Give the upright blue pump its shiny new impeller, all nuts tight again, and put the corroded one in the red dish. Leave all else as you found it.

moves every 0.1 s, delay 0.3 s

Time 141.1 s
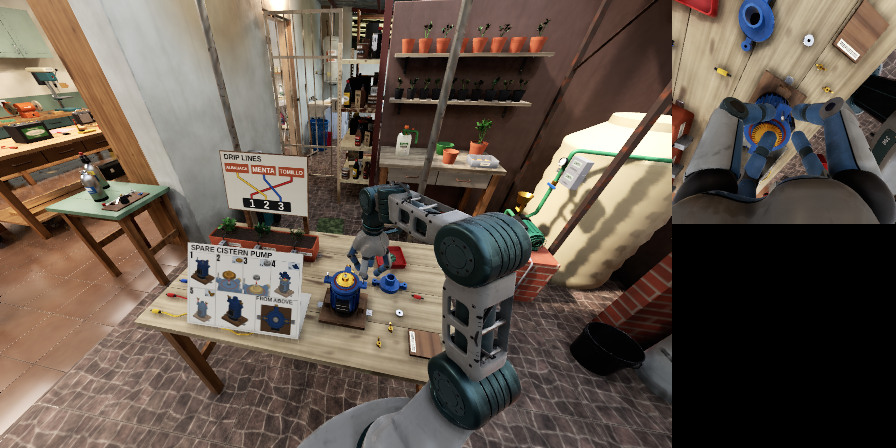C536 R532641376500600500459500409038t500472658i528500658m500529658r472500658e558560310

R534535496500506499500
R529539497500506500500
R525542497500506500500e509511509
R519544498501506500500
R514544498501506500500
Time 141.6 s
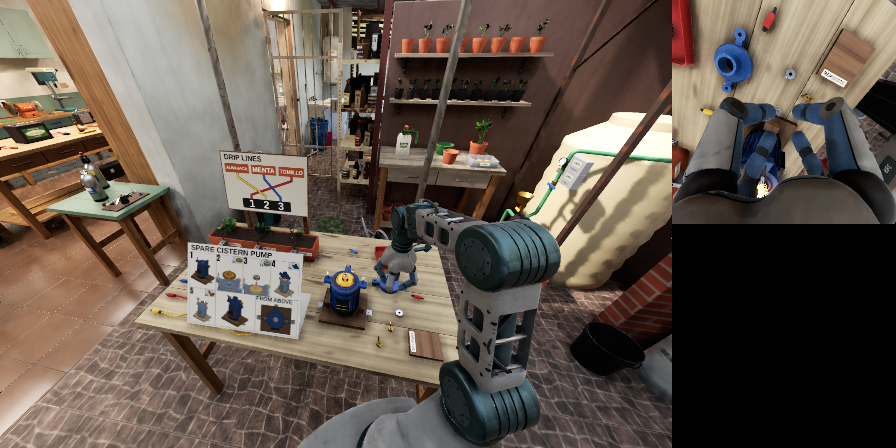C536 R553656373500600500449500414038t500472658i528500658m500529658r472500658e565561309

R508540499501504500500
R504534500501503499500
R502525499
R500518500
R500509500500500500500
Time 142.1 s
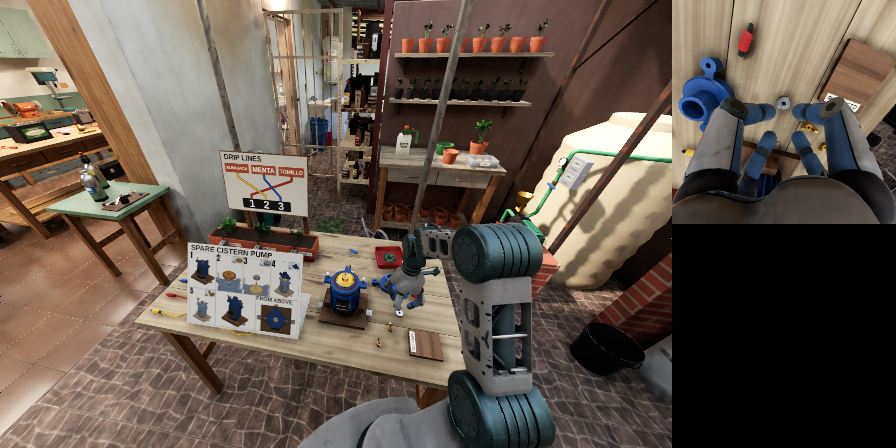C536 R563679372499600500441499419038t500472658i528500658m500529658r472500658e568568317

R500503500
hold
hold
R500508500
R500516500
R500518500
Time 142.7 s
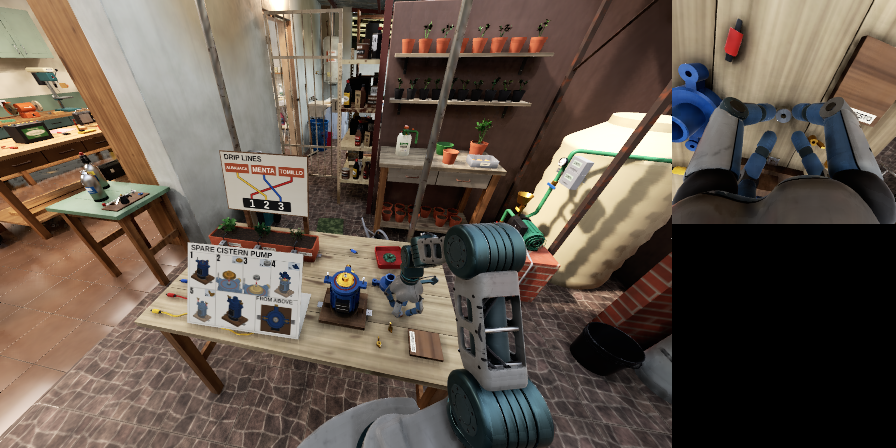C536 R563688372500600500440500420038t500472658i528500658m500529658r472500658e567571322

R500515500
R500508500
Rt500499500
hold
Rr499500500
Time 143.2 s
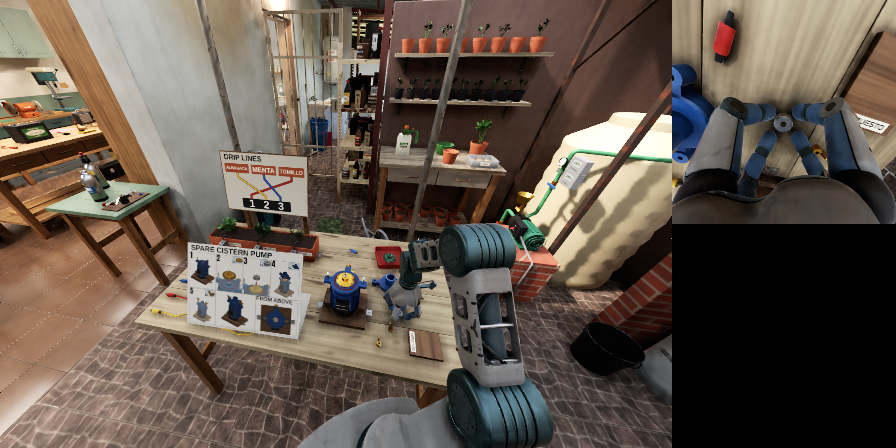C536 R563695372500600500440500420037t500472658i528500658m500528658r472500658e567574326

Rt500505500i495500500m500495500r505500500
hold
Ri495500500
Rt500505500i495500500m500495500r505500500
Rt500505500i495500500m500495500r505500500
Rt500505500i495500500m500495500r505500500
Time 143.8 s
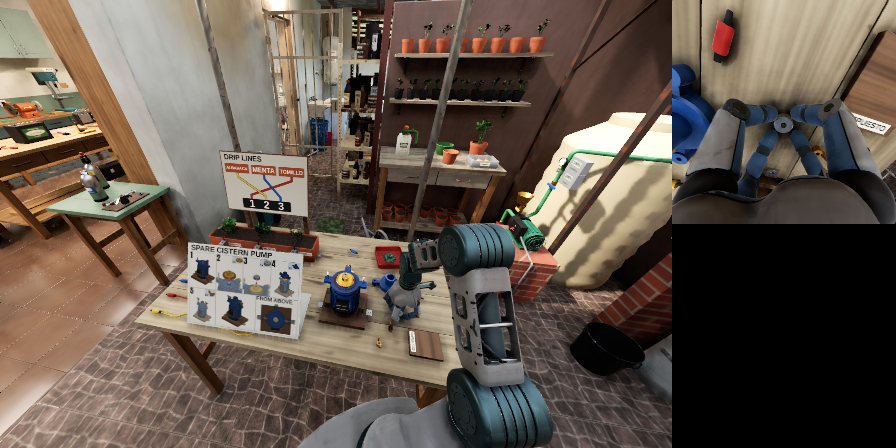C536 R563695372500600500440500420031t500476657i525500658m500525658r475500657e567574326

Rt500501500i495500500m500498500r505500500
Rt500502499i497500499m500496499r503500499
Rt500506497i491500496m500491496r509500496
Rt500510495i486500493m500485493r514500493
Rt500511495i485500492m500484492r515500492
Rt500510495
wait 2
R501493500t500509496
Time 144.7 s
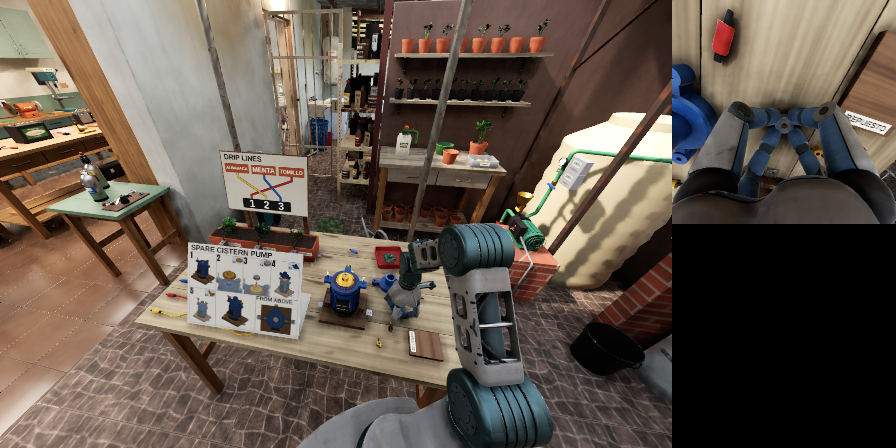C536 R563695372500600500440500420021t500481657i520500657m500521657r481500657e567574326

R500482500500499500500
R498470500500496500500
R496462500500493500500
R493456501500489500500
R488452501500487500500
R482452502500485500500
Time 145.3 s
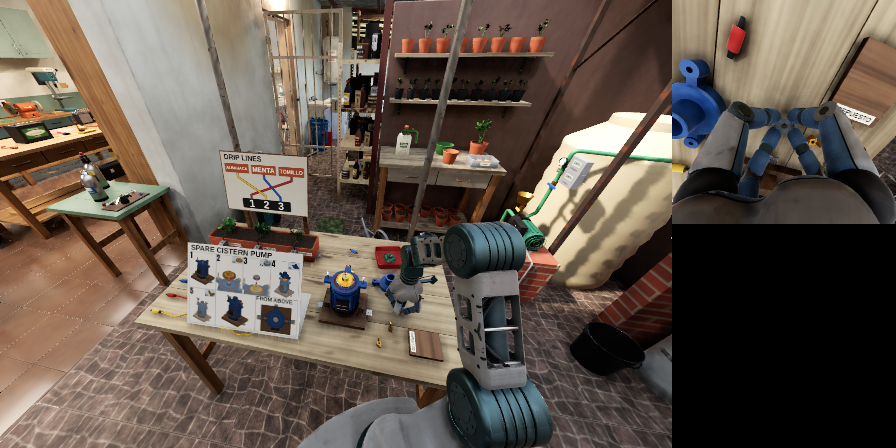C536 R563685372500600500443500418021t500481657i520500657m500521657r481500657e567571322

R477454503499485500500
R472457504499485500500
R468460504499485500500
R463464505499485500500
R459468505499485500500
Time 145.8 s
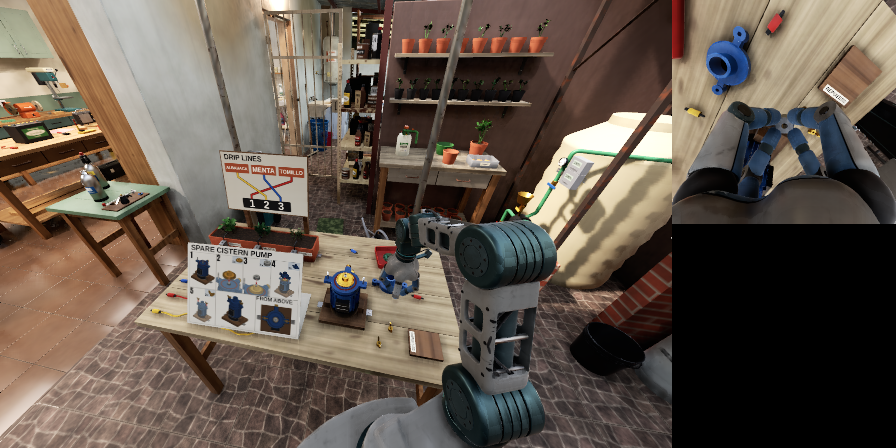C536 R554661373500600501465501406021t500481657i520500657m500521657r481500657e565562310

R456473506500485500500
R454478505500485500500
R454485506500485500500e483505513
R455491506499487500500
R461498504499491500500
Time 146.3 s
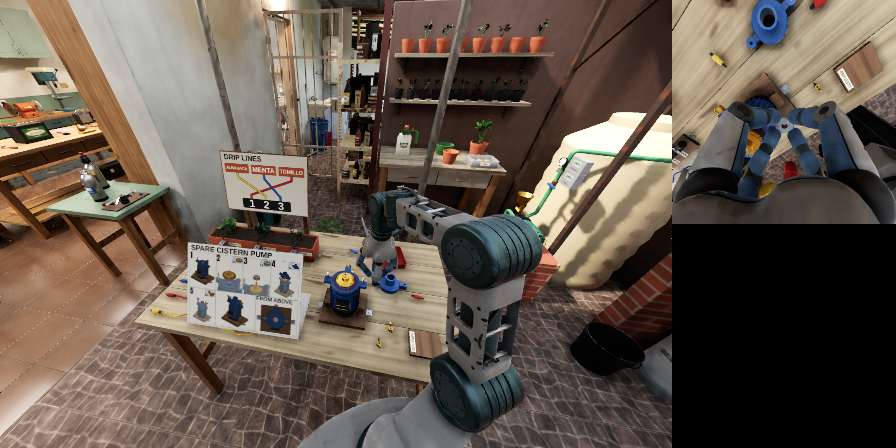C536 R533643375500600501492501400021t500481657i520500657m500521657r481500657e559560309

R468504504500494501500
R480510503
R491511501
R497508500
hold
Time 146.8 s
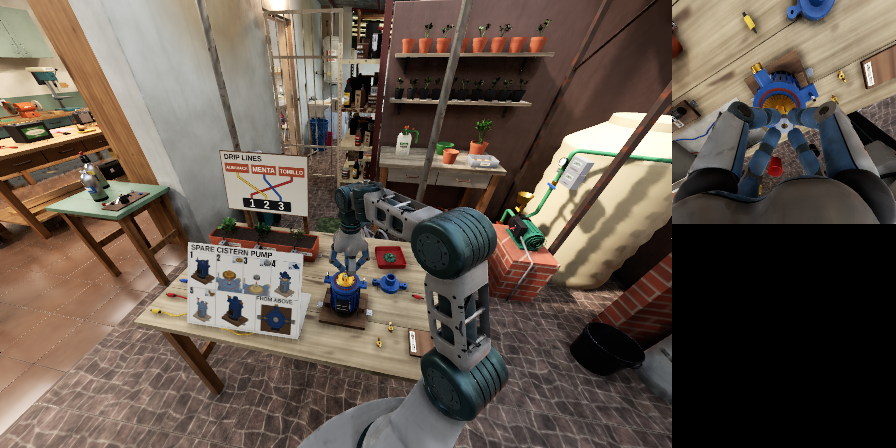C536 R513641378500600500511500401021t500481657i520500657m500521657r481500657e550562317

hold
hold
hold
hold
hold
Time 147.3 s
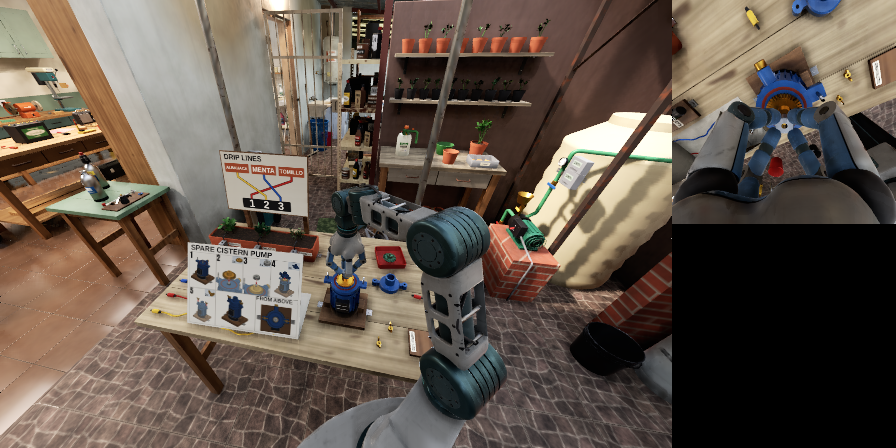C536 R511644378500600500511500401021t500481657i520500657m500521657r481500657e548563318

R500501501
R500503501
R500505500
R500505500
R500505500
R500505500
R500505500
hold
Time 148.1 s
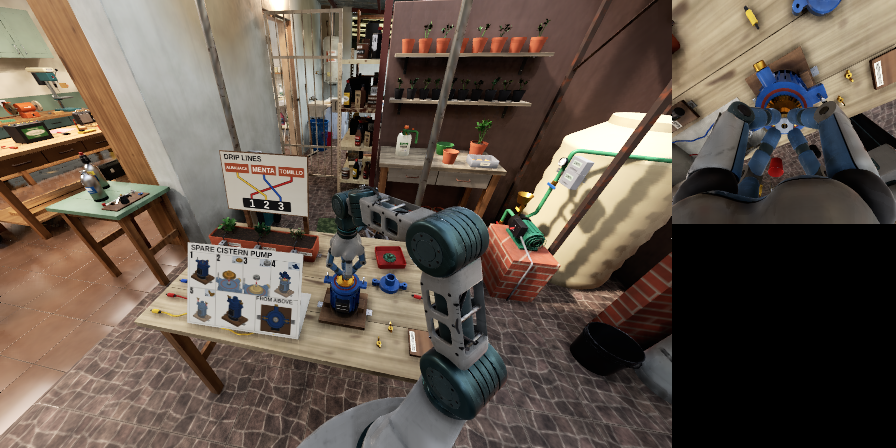C536 R511646378500600500511500401021t500481657i520500657m500521657r481500657e548563318

R500499500
hold
hold
hold
hold
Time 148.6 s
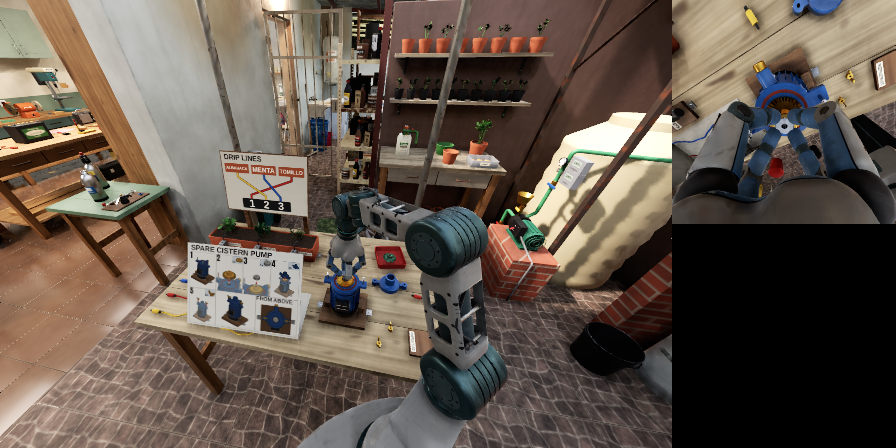C536 R511647378500600500510500401021t500481657i520500657m500521657r481500657e548563319

hold
R500500499500511500500
R500500499500524500500
R500500500500537500500
R500500500500547500500
R500500500500551500500
R499500500499552500500
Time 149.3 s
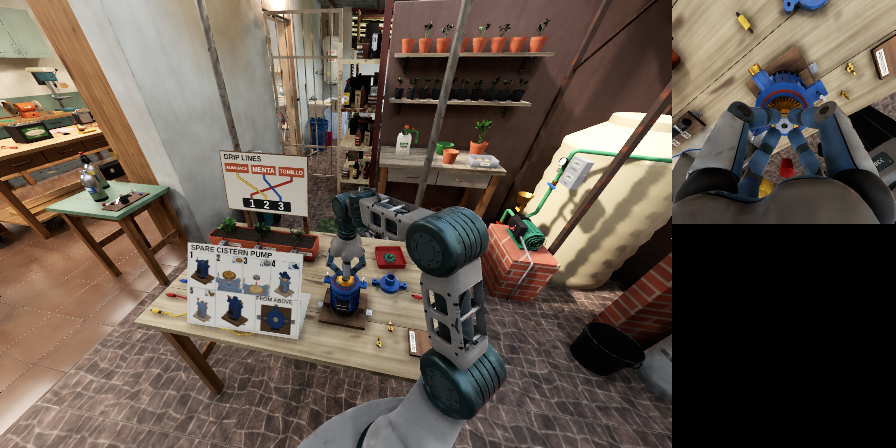C536 R511646378500600500494500400021t500481657i520500657m500521657r481500657e548563318

R499500500499552500500
R499500499500552500500
R499500499500552500500
R499500500500552500500e500502501
R499500500499552500500
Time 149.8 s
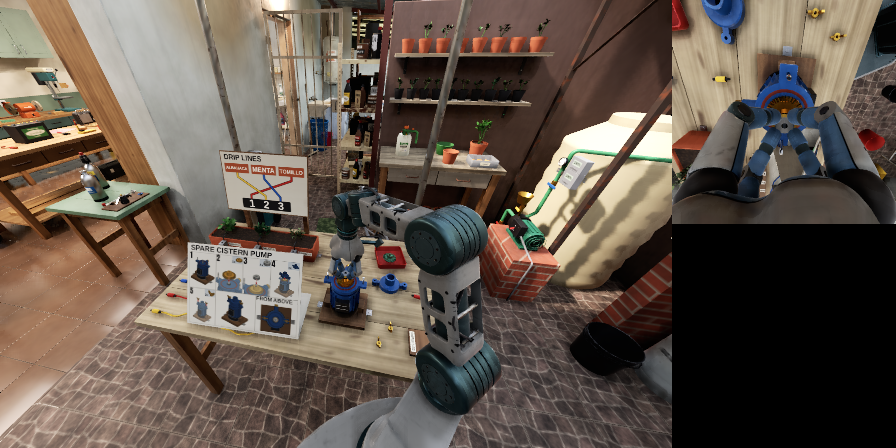C536 R511647378500600500417500445021t500481657i520500657m500521657r481500657e547562319

R499500500500552500500
R499501500500552500500
R499500500500552500500
R499500500500552500500
R499500500500552500500
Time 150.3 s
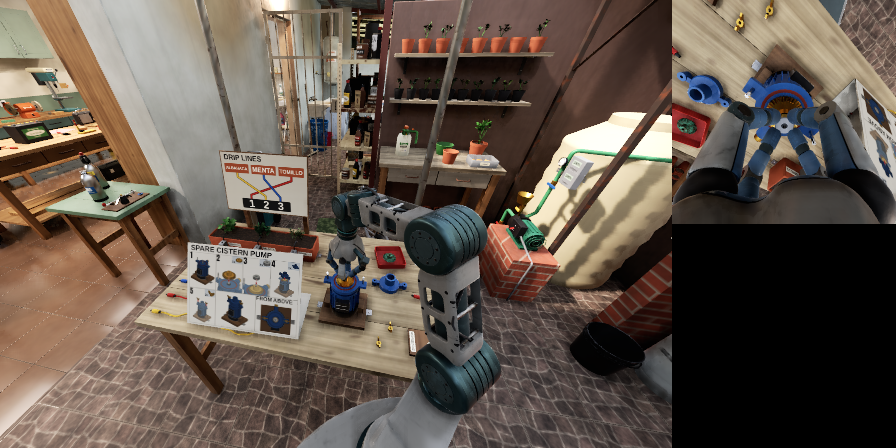C536 R511647378500600500407500537021t500481657i520500657m500521657r481500657e547562319

R499500500500552501500
R499500501500552501500e502502500
R499500501500553500500
R499500501500553500500
R499500501500552500500
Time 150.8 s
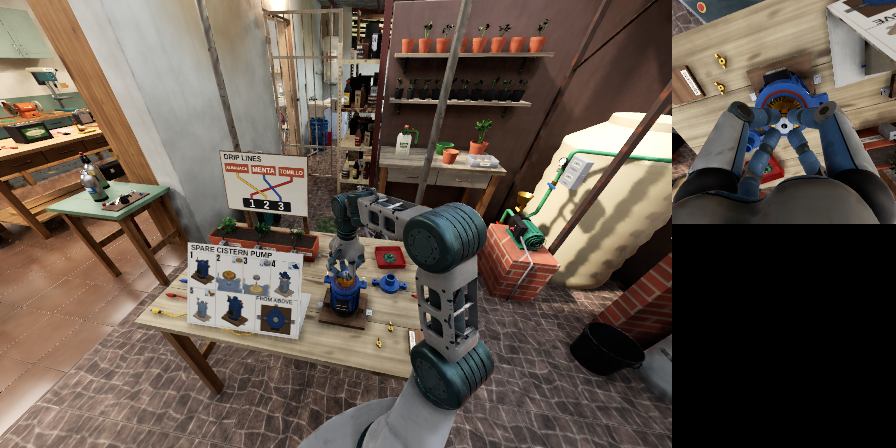C536 R511647378500600500478500598021t500481657i520500657m500521657r481500657e546561319

R500500501500552500500
R500500501500552500500
R500500500501552500500
R500500500501552500500
R500500500500553500500e501501500
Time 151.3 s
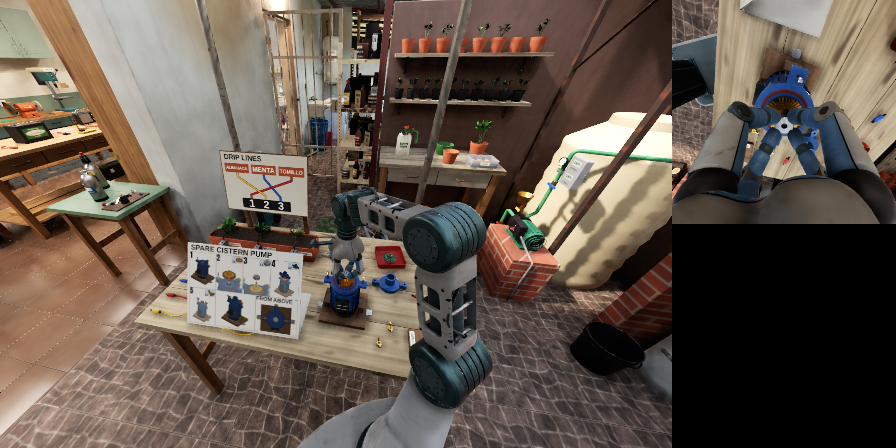C536 R511647378500600499568500573021t500481657i519500657m500521657r481500657e546561319

R500500500500552500500
R500500500500550500500
R500500500500542500500
R500500500500531500500
R500500500500517500500
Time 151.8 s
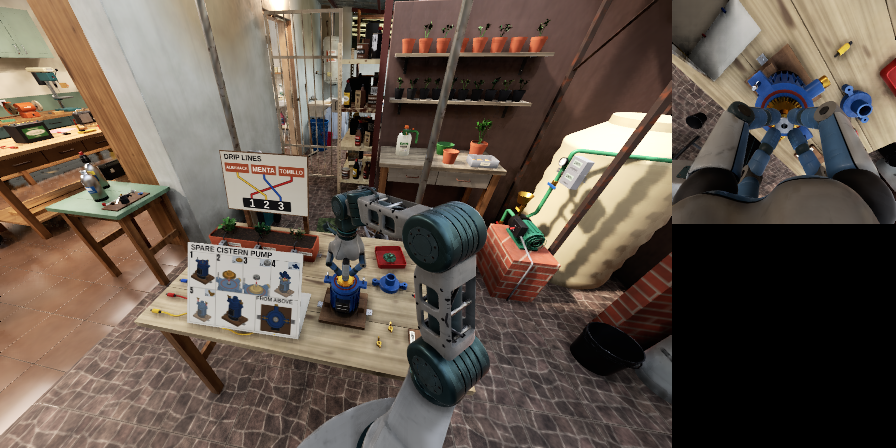C536 R511646378500600500599500485021t500481657i520500657m500521657r481500657e546560319

hold
hold
hold
Rt500504498i493500497m500492497r507500497
R500500500500499500500t500499500i499500500m500499500r499500500
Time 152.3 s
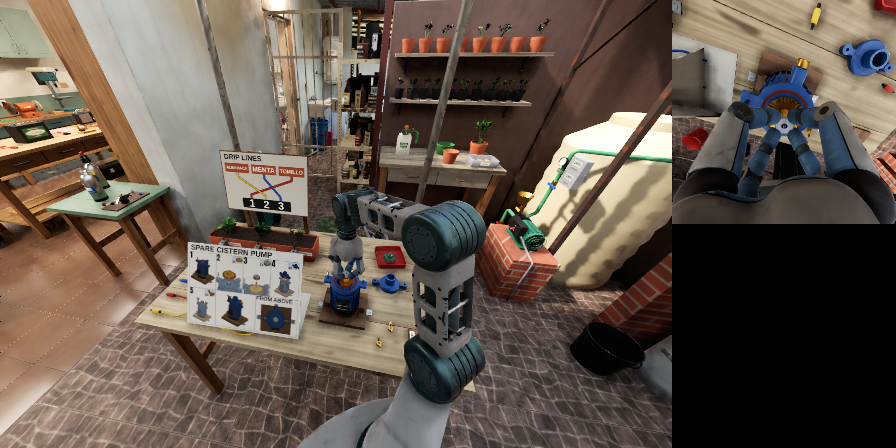C536 R511647378500600500581500441021t500481657i520500657m500521657r481500657e546560318

R500500500500498500500t500498500i502500500m500502500r498500500
R500501500500496500500t500496500i504500500m500504500r496500500
R500501500500489500500r496500500
R500500500500480500500t500497500i503500500m500503500r497500500
R500500500500466500500t500498500r498500500
R500500500500454500500t500498500i502500500r498500500
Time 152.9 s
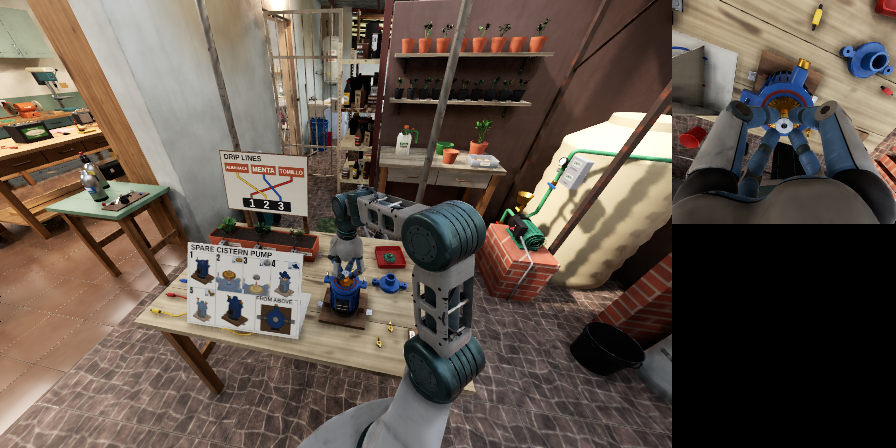C536 R511647378500600500583500444026t500478657i522500657m500523658r478500657e546560319

R500501500500448500500
R500501500500447500500
R500500500500447500500
R500500500500447500500e503503501
R500500500500447500500
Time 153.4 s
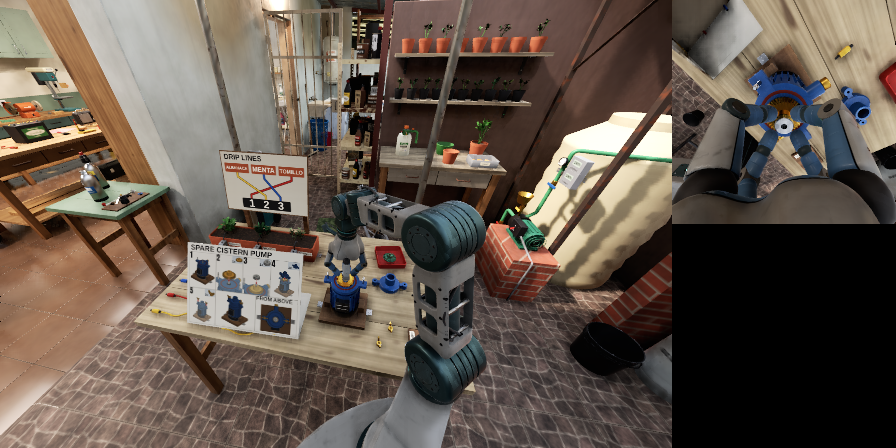C536 R511647378500600500600500508032t500475657i525500657m500526658r475500657e546560319

R501500500500448500500
R500501500500448500500
R500501500500447500500
R500500500500447500500
R499500500500448500500
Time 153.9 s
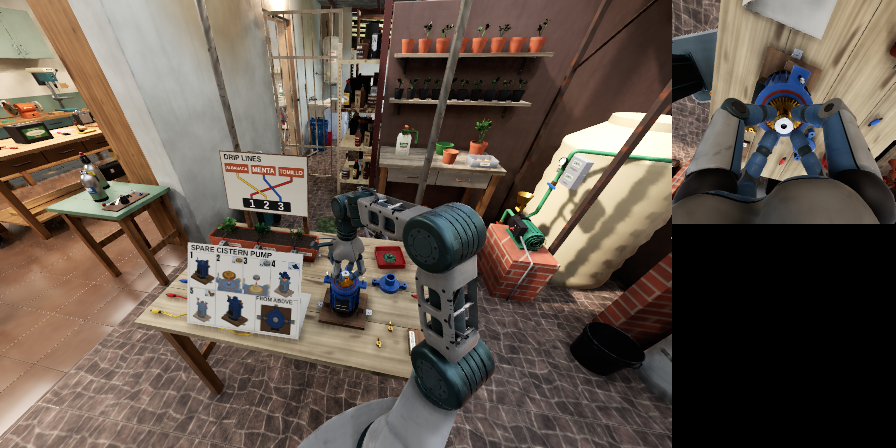C536 R511647378500600500549500587032t500474657i526500657m500526658r474500657e546561319

R499500500500448500500
R500500500500447500500
R501501500500447500500
R500501500500447500500e502504500
R500500500500447499500
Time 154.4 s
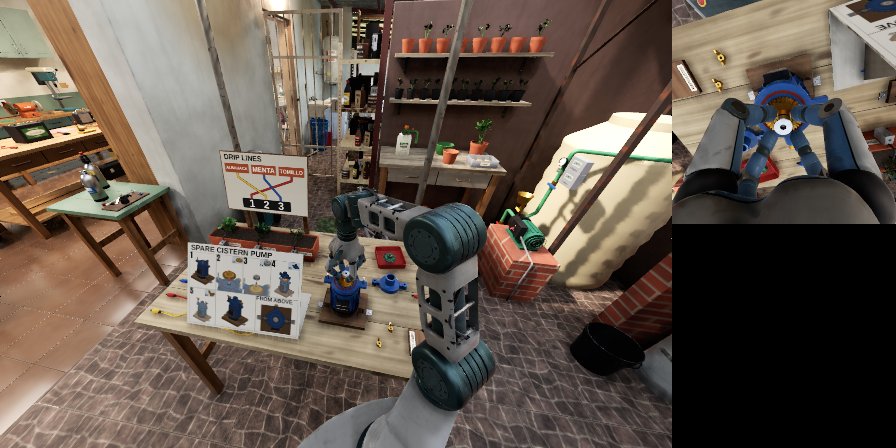C536 R511647378500600500455500589032t500474657i526500657m500526658r474500657e547561319

R500500499500448499500
R499501500500448500500
R500501500500447500500
R501500500500447500500
R500500500500448500500
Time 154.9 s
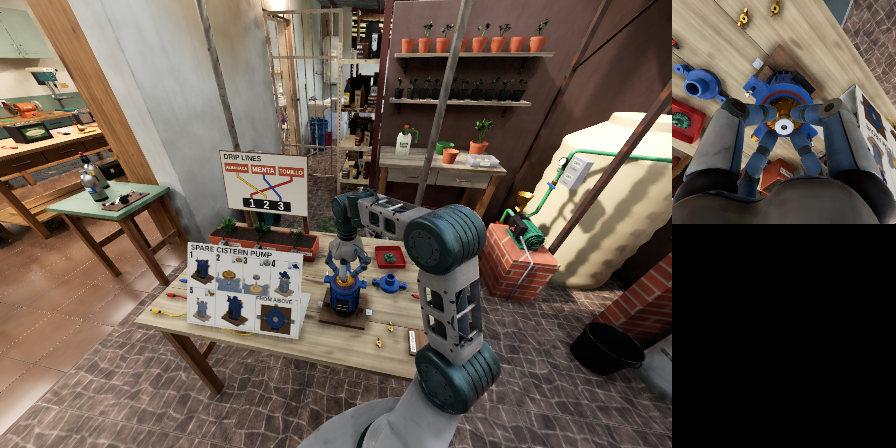C536 R511647378500600500401500512033t500474657i526500657m500526658r474500657e547562319

R500500500500448500500
R500500500500447500500
R500500500501447500500
R500501500501449500500
R500501500500458500500e502504500
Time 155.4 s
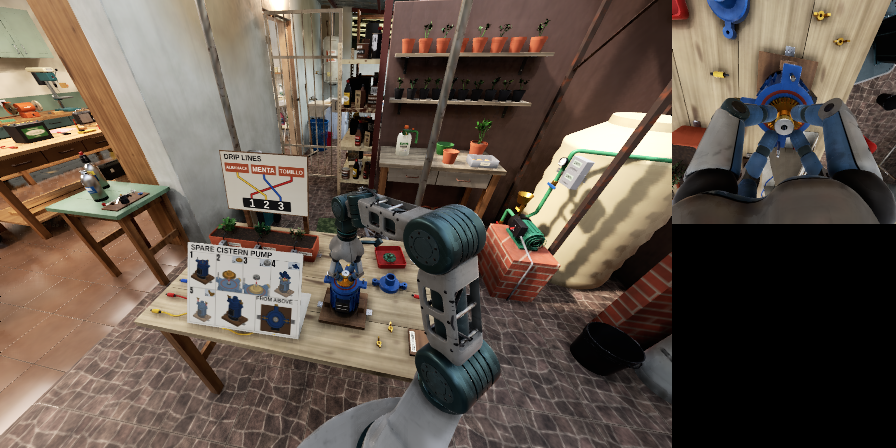C536 R511648378500600500435500424033t500474657i526500657m500526658r474500657e547562319

R500500500500470500500
R500500499500484500500
R499500500500494500500
hold
hold
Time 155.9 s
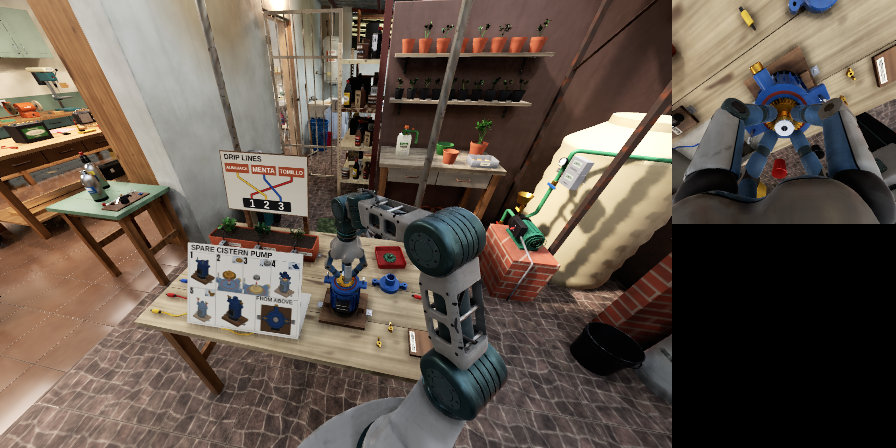C536 R511648378500600500511500401032t500474657i526500657m500526658r474500657e547563319

R500500500500501500500t500504500i496500500m500495500r505500500
R500500500500502500500
Rt500504500i496500500m500495500
R500500500500502500500t500504500i495500500m500495500r505500500
R500500500500502500500t500504500i495500500m500499500r505500500
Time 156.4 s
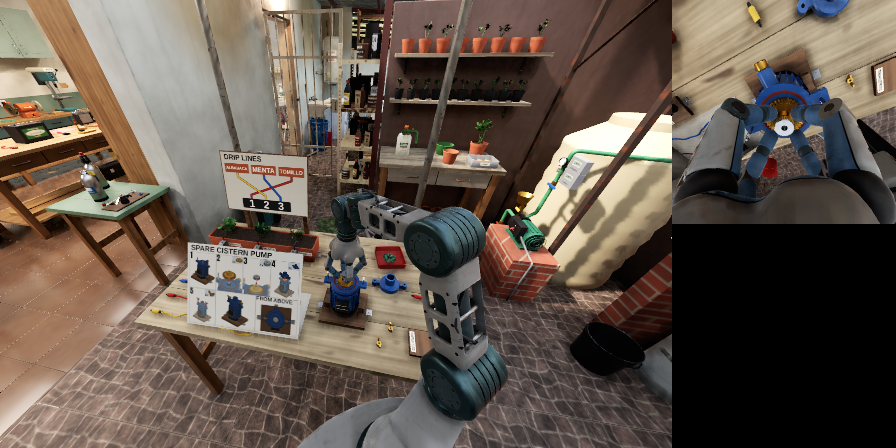C536 R511648378500600500516500401031t500475657i525500657m500525658r475500657e547563319

R500500500500504500500t500499500i501500500r505500500
R500500500500510500500t500503498i494500497m500492496r505500497
R500501500500519500500t500507496i488500494m500485493r511500494
R500501500500534500500i487500494m500486494
R500500500500546500500t500508497i487500494m500487494r511500494
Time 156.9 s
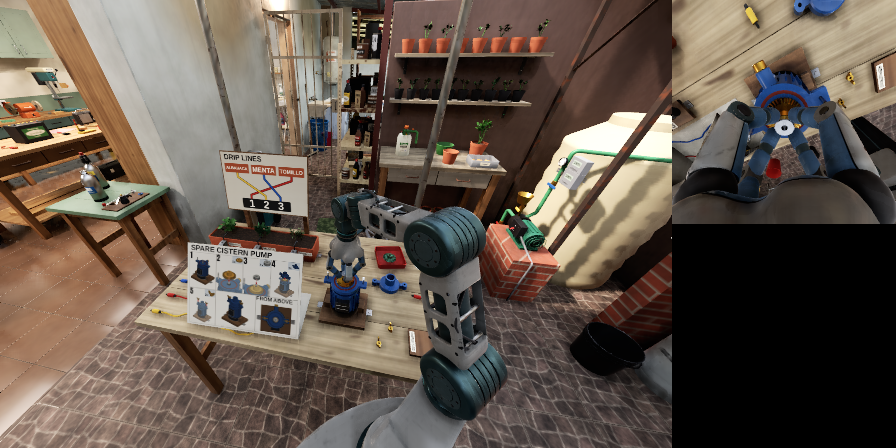C536 R511648378500600500511500401024t500479658i521500658m500522658r480500658e547563319

R500500500500552500500t500508496i486500493m500486493r513500493
R500500500500553500500t500509496i484500492m500484492r515500492
R500500500500553500500t500510496i483500492
R500499500500553500500
R500500500500553500500
